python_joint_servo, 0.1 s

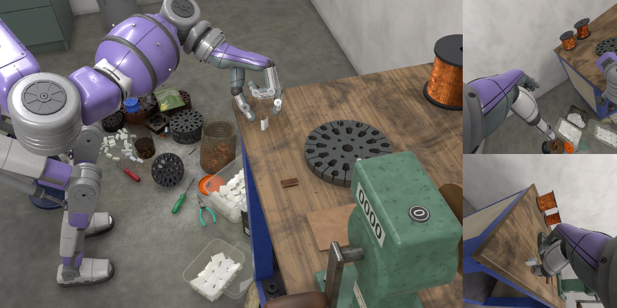R joints 80 55 -58 112 8 -89 44, 572 -348 35, 10 -59 -80, 98 -9 19, 17, tips 15 24 125, 15 69 125, 6 44 74, -10 40 66. L joints 125 9 -65 109 58 -115 84, 481 -61 242, 0 0 -100, -100 0 0, 96, tips 15 12 123, 21 -106 124, 4 -106 125, -13 -107 122. Torso joints 298. Camera 442 -985 589, 7 70 -71, 98 -18 -8
right.servo_j([1.399, 0.968, -1.009, 1.958, 0.135, -1.559, 0.770])
right.gripper.move(0.017)
right.move_thumb(0.015, 0.024, 0.125)
right.move_index(0.015, 0.069, 0.125)
right.move_middle(0.006, 0.044, 0.074)
right.move_ring(-0.010, 0.040, 0.066)
left.servo_j([2.180, 0.163, -1.137, 1.897, 1.014, -2.010, 1.466])
left.gripper.move(0.096)
left.move_thumb(0.015, 0.012, 0.123)
left.move_index(0.021, -0.106, 0.124)
left.move_middle(0.004, -0.106, 0.125)
left.move_ring(-0.013, -0.107, 0.122)
torso.move(0.298)

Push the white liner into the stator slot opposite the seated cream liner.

right.servo_j([1.408, 0.952, -0.959, 1.931, 0.205, -1.606, 0.856])
right.move_ring(-0.010, 0.040, 0.065)
